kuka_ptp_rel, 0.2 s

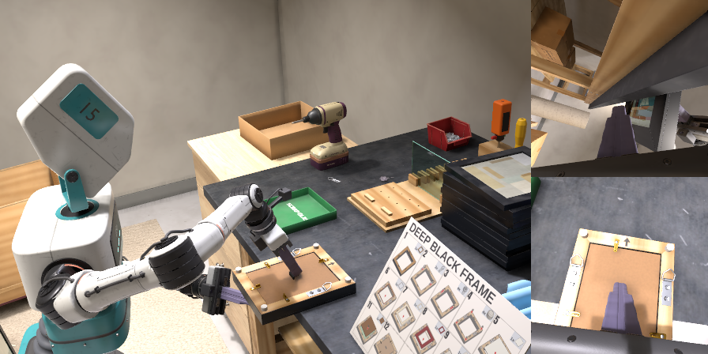R joints 119 28 -110 94 -84 67 -129, 569 -90 969, 41 10 -91, 24 -97 0, 0. L joints -3 19 -32 109 119 -15 18, 457 -37 853, 63 -76 17, 31 44 84, 0. Torso joints 270. Base. Camera 358 -1359 1872, 11 89 -45, 98 -16 -8

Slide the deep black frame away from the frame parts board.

R: PTP_REL {A1 0.68, A2 -0.68, A3 0.82, A4 -1.80, A5 1.30, A6 1.29, A7 -1.29}
R: GRIP(0.5)
L: PTP_REL {A1 -2.68, A2 -10.44, A3 4.67, A4 -6.27, A5 3.31, A6 -8.39, A7 -10.84}
